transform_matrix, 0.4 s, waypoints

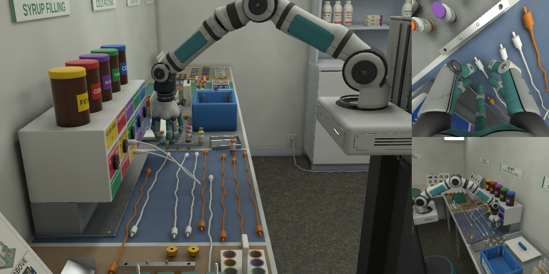R 668 -241 872, 0 -3 -100, -2 100 -3, 33, tips 0 -24 147, 24 -8 147, 14 19 146, -14 20 147, -23 -7 147. Base. Camera 496 1192 1375, 2 -94 -33, -100 -2 -2
matrix: -1.000 -0.019 -0.001 0.668 -0.019 0.999 -0.033 -0.241 0.001 -0.033 -0.999 0.872; gripper: 0.033; thumb: 0.000 -0.024 0.147; index: 0.024 -0.008 0.147; middle: 0.014 0.019 0.146; ring: -0.014 0.020 0.147; little: -0.023 -0.007 0.147
base: 0.000 0.000 0.000

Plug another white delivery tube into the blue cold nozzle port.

matrix: -0.994 0.106 -0.008 0.670 0.107 0.994 -0.032 -0.242 0.005 -0.032 -0.999 0.823; thumb: 0.000 -0.024 0.146; middle: 0.015 0.020 0.146; ring: -0.015 0.020 0.147
